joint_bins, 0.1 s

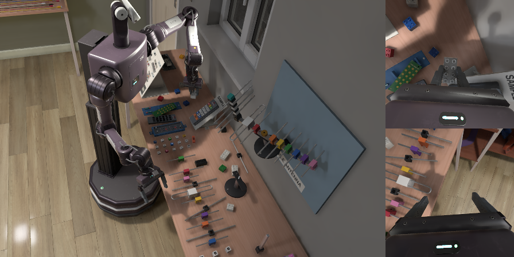R joints -7 -6 36 120 -40 -81 28, 436 -399 109, 45 -19 -88, -39 -92 0, 110. L joints 116 66 -135 132 -76 -17 71, 341 319 144, 8 22 -97, 98 14 12, 30. Torso joints 746. Base. Camera 797 -1141 1448, -20 66 -73, 92 37 9

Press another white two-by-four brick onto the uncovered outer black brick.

130 126 130 129 127 126 127 255 120 154 131 131 129 114 109 47 125 128 128 128
